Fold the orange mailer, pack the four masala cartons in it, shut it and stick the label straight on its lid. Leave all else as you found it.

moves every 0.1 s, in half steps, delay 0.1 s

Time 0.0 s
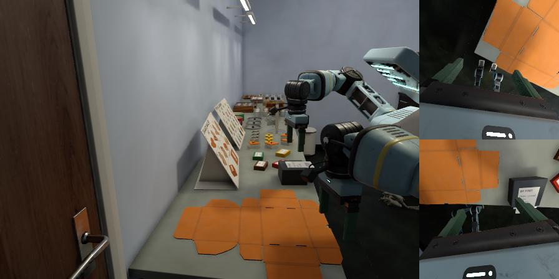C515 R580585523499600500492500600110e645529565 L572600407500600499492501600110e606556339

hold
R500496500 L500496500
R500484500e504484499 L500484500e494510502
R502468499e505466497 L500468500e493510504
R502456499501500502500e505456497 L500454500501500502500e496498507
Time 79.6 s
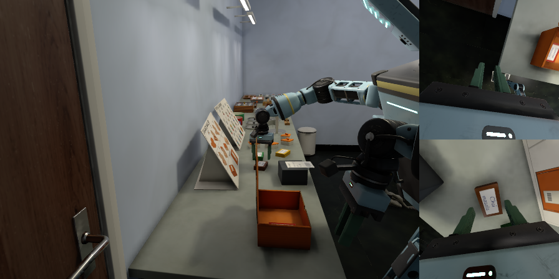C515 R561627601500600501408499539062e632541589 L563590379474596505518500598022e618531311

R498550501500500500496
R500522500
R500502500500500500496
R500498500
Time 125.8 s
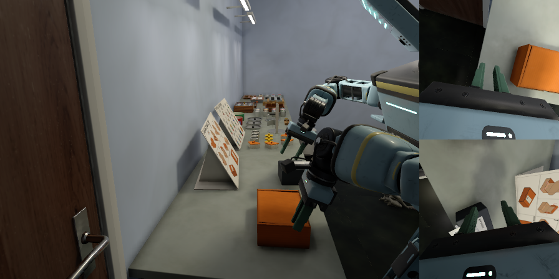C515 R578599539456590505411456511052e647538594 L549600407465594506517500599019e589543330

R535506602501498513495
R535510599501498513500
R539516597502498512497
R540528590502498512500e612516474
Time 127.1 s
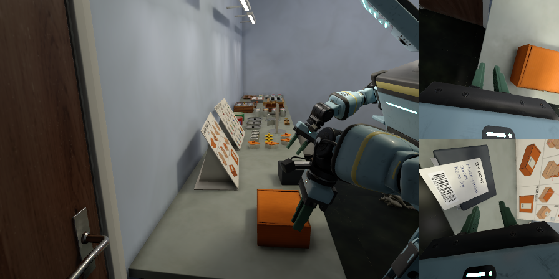C515 R592607575443582506419442507044e696545590 L549600407465594506517500599019e589543330

B479513500
B466521500
B459526500
B459526500
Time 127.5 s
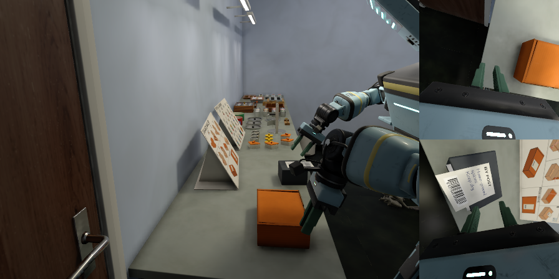C515 R598607569443582505418443507044e703545585 L555600402466594505517501599019e596543325

B467522500
B479514500
hold
hold
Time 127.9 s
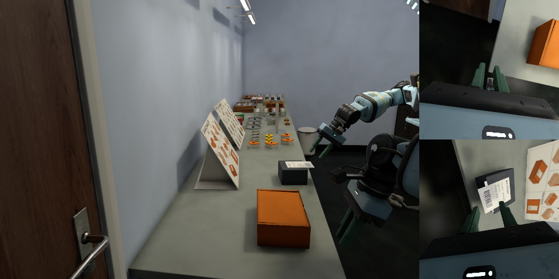C515 R613606557442581506419442507044e717545573 L570599389465593506517500599019e609543313

hold
hold
hold
hold
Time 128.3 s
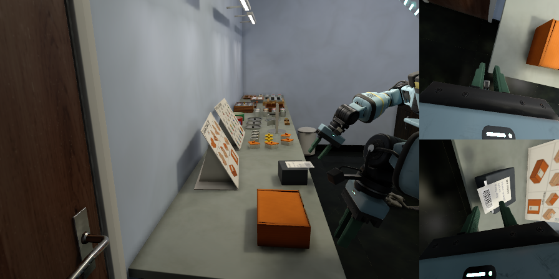C515 R612607558443582506419442507044e716545574 L569600391465594505517500599019e609543313

hold
hold
R497524502
R493546504
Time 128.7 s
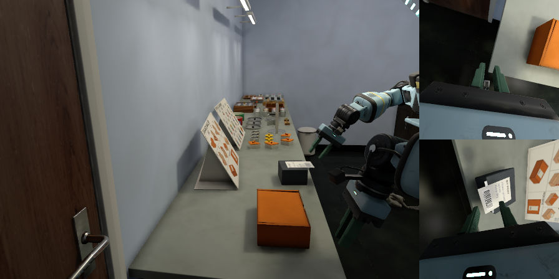C515 R612607558443582506419442507044e717545573 L569600390465594506517500599019e609543313

R484552504
R477542504500498500500
R470528503
R468516504499500498492
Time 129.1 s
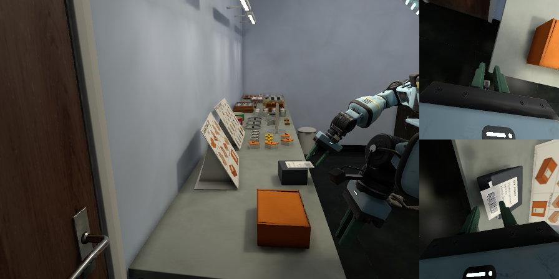C515 R609617558443582505419442507044e710544576 L569600390465594506517500599019e609543313

R479504503
R491494500500500500476
R502490499
R504488500501500502486
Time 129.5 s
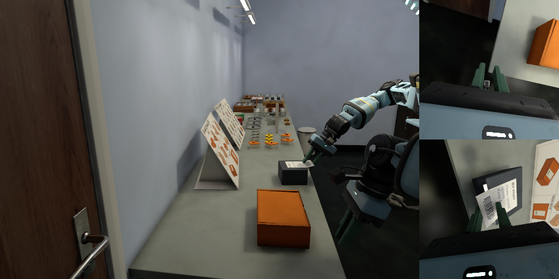C515 R605618559444582505418443507023e704544577 L569600390465594506517500599019e609543313

R503490501500500500500
R500490500500500500495
R502492499500500500491
R506500499499500498500
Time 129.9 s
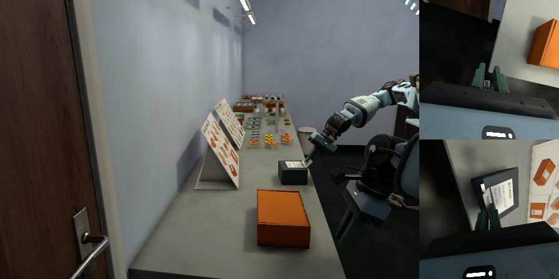C515 R605615559442582505419442507002e706544577 L569600390465594506517500599019e609543313

hold
hold
hold
R500490500
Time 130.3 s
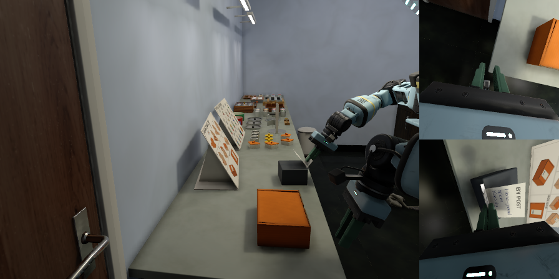C515 R605615559442582505419442507000e706544577 L569600390465594506517500599019e609543313

R498480501
R496472500
R493470499e505506502
R489468501
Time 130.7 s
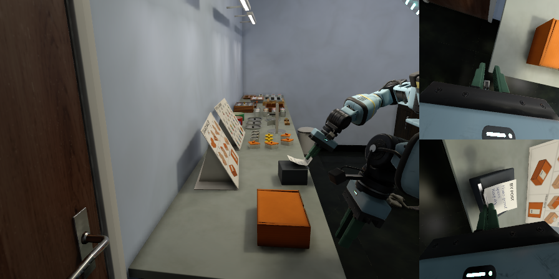C515 R605611559443582505418443507000e707544577 L569600390465594506517500599019e609543313

R485466502
R479462500
R478458501
R480454502
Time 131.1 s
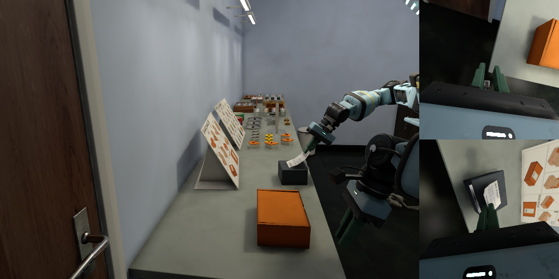C515 R602604559443582505418443507000e706544577 L569600390465594506517500599019e609543313

R489450501
R504442500
R515440498
R513460499
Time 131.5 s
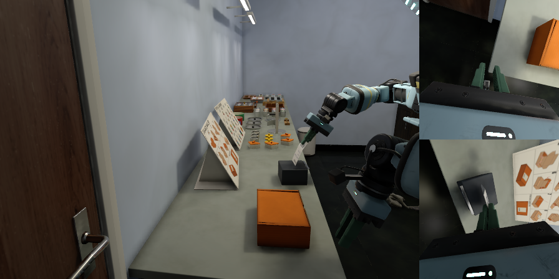C515 R600593559443582505418443507000e705543577 L569600390465594506517500599019e609543313

hold
hold
hold
hold
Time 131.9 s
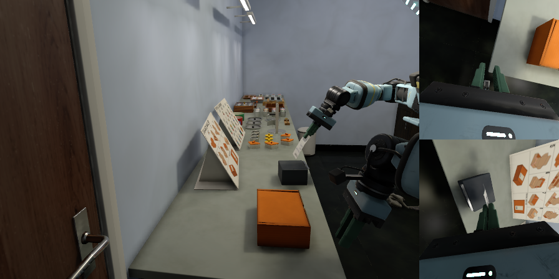C515 R601588559443582505418443507000e707543576 L569600390465594506517500599019e609543313

hold
R478500457501500506500
R456500414501502511500
R448500396502502512500
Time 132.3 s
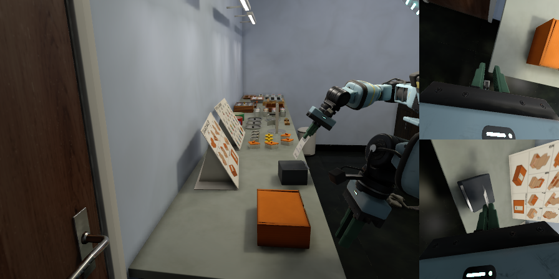C515 R600588556441581505419441507000e705543577 L569600390465594506517500599019e609543313

R449502398502502512500
R451502401501502513500
R453504405501502513500e384484494
R453504405501502513500
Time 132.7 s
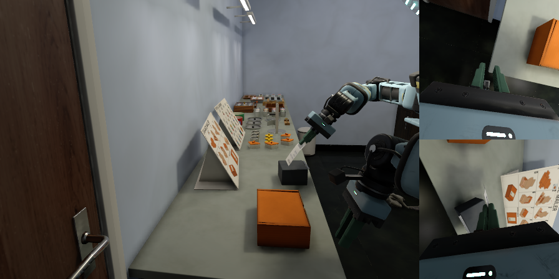C515 R589588534434575507425434507000e684541579 L569600390465594506517500599019e609543313

R452502407501502513500
R455506408500502512500
R454506411501502513500e378502452
R455508413502504512500
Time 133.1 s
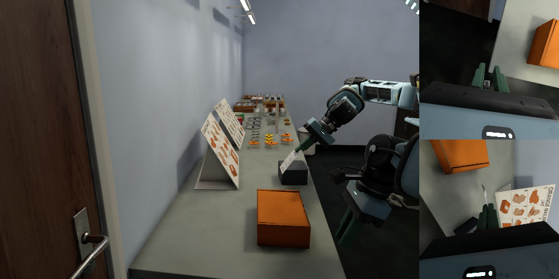C515 R578589514428568509432427508000e657539574 L569600390465594505517500599019e609543313

R455508413502502512500
R456508414501502513500
R459510415501502513500e411516428
R461512419501502513500
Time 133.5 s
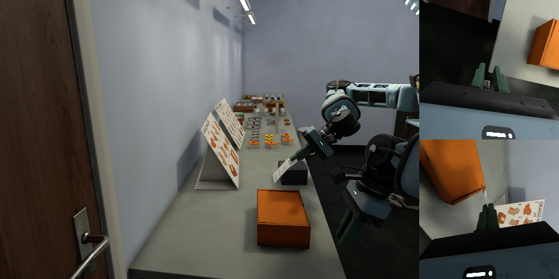C515 R569591495422561511439421508000e634541561 L569600390465594506517500599019e609543313

R460516421502502512500
R463528427502502512500
R469534437501502513500
R482526464500500509500
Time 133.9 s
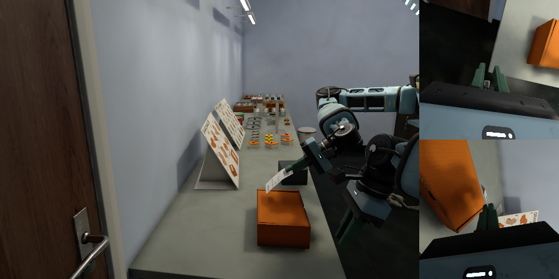C515 R560595478416553513447415508000e618547545 L569600390465594506517500599019e609543313

R495510487
R500500500
hold
hold
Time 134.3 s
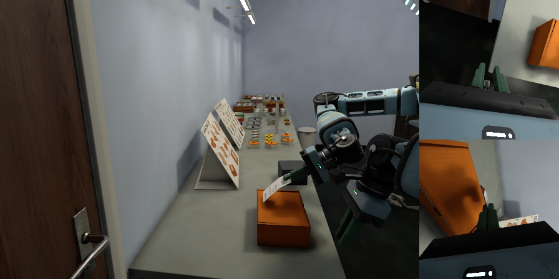C515 R558598473414550514451413508000e615551539 L569600390465594506517500599019e609543313

hold
R503520501e499504498
R504540500500498500500
R504538500
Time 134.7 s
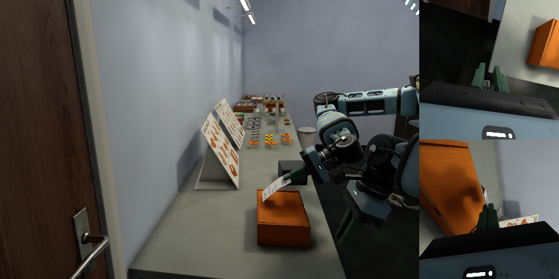C515 R558599473414550513451413508000e615551539 L569600390465594506517500599019e609543313

R507526501
R509524500
R511526499
R511528499
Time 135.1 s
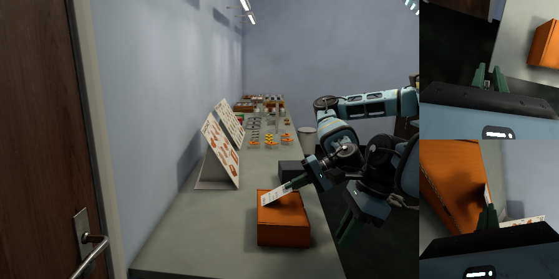C515 R559606473414550513451413507000e616555539 L569600390465594506517500599019e609543313

R511528499
R511526499
R511524499
R506520499e499506494
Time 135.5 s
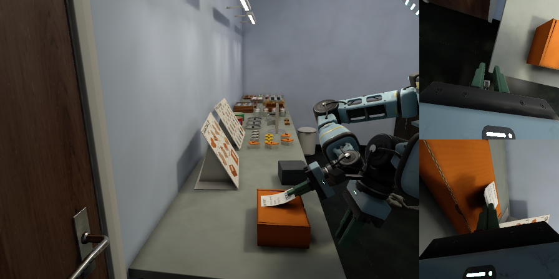C515 R562612473414550513450413507000e616559538 L569600390465594506517500599019e609543313

R504516500500500500516
R500504500
R498494501
R511492499
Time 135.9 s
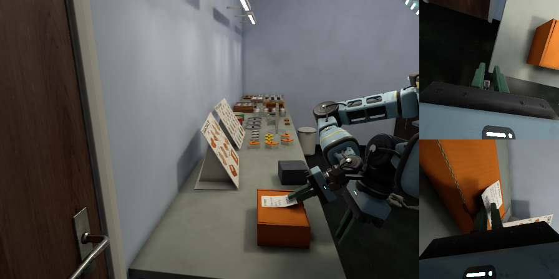C515 R562615473414550513451413507015e616560537 L569600390465594506517500599019e609543313

R526492497
R536494494
R534494495
R521496497
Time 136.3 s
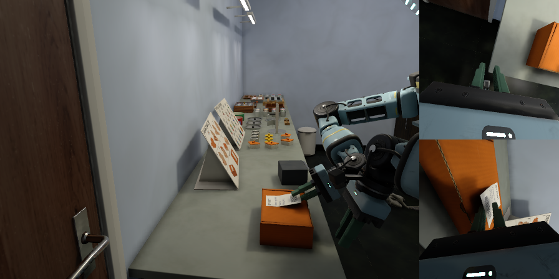C515 R567613472414550513451413507016e617560538 L569600390465594506517500599019e609543313

hold
hold
hold
hold
R472478504499500489495
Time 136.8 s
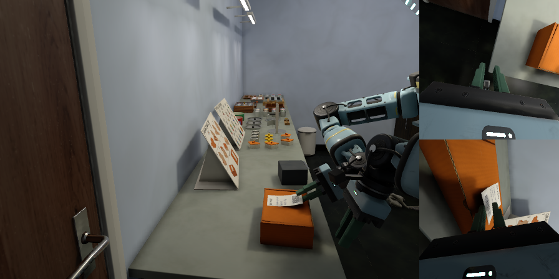C515 R569613472414550513451413507016e617561538 L569600390465594506517500599019e609543313

R442460507498500480491e495448512
R421472510496500477500e492448507
R412500511496500477495e492468498
R413526512496500477500e490488487
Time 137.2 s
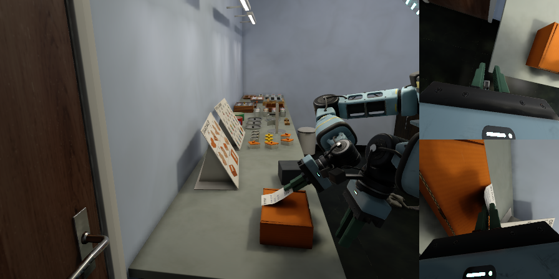C515 R557608474422561512439421509000e616553539 L569600390465594506517500599019e609543313

R422536512497500479500
R454546508497500486500
R485544502
R500528500
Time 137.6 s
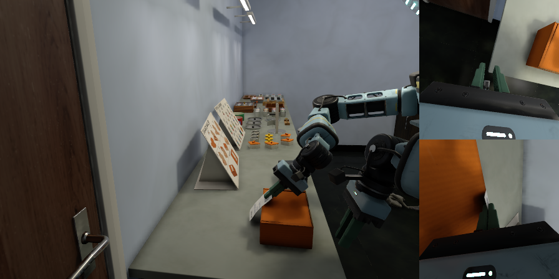C515 R543616476430571511430429511000e614553536 L569600390465594506517500599019e609543313

R504514500
R509500500
R515488498
R541486495
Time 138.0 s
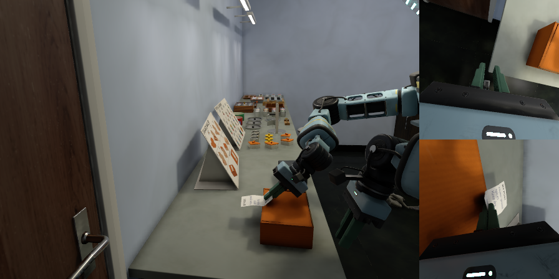C515 R543616476430571510430429511000e614554536 L569600390465594506517500599019e609543313

R562492492e505494513
R549514493
R517528497
R500524500502500499500
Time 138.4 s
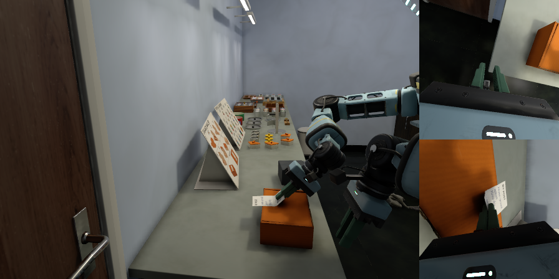C515 R553616474430571510430429511000e615554538 L569600390465594506517500599019e609544313

R500514500
R502500499
R511486499
R538484494
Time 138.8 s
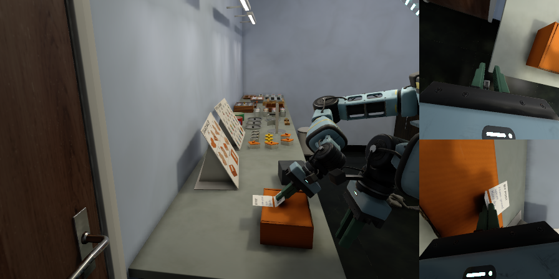C515 R553616474430571511430429510000e615554538 L569600390465594506517500599019e609544313

R560492492
R547516494
R517528497
R502524499
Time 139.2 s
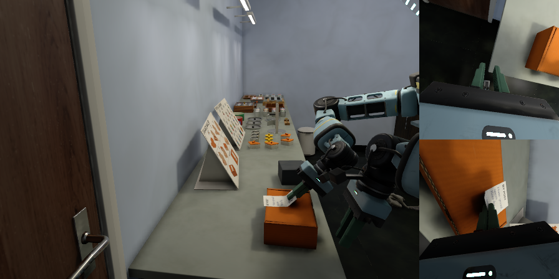C515 R562616473430571511430429510000e616555539 L569600390465594506517500599019e609544313

R502512499
R503498498e497490499
R506484499e498482501
R503482498e499486503
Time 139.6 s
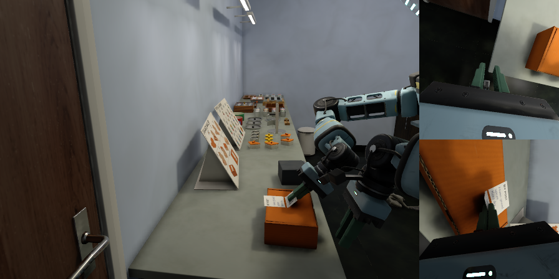C515 R562616473430570511430429510000e616556539 L569600390465594506517500599019e609544313

Re501494502
hold
hold
R511458515491512496510
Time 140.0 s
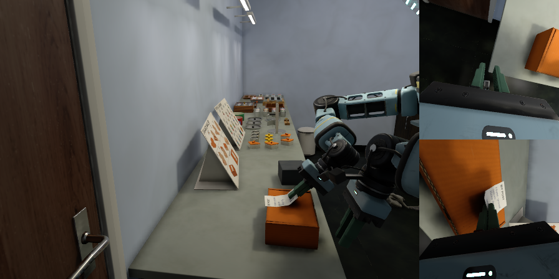C515 R563614473430571511430429511000e616554539 L569600390465594506517500599019e609543313

R521418534481524490513
R525412560478528489500e536452560
R527434581479530487506e552460572
R525452596479530487500e567472577
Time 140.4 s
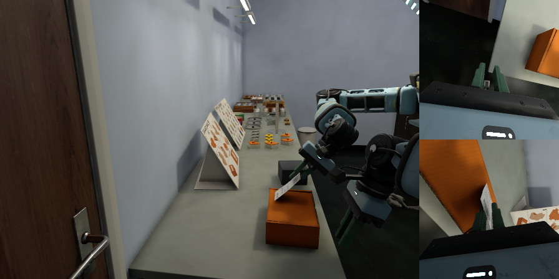C515 R567599482437576512429436531019e620548547 L569600390465594506517500599019e609543313

R522464605477530488507e579480579
R521476606478528489500e587486573
R519482607480528488507e589488564
R518488609479530487500e589490555
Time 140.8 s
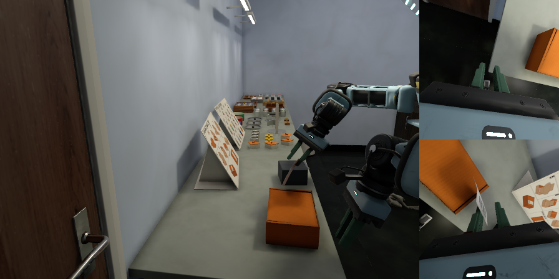C515 R572592504446584511433450555032e637543563 L569599390465594506517500599019e609543313

R515496608479528487507e587496548
R510496611478528489500e583496538
R509498605481528490500
R508502567487518493500
